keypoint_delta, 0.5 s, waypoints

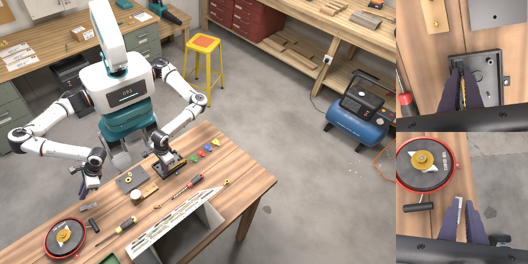R -520 1110 561, -46 86 -22, -43 0 90, 13. L -168 1181 740, -1 100 0, -65 0 76, 9. Base. Camera 2103, 0 77 64, 100 0 0

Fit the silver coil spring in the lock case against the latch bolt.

R501500501500500499499500499 L497506497510500493498500506 B500500500
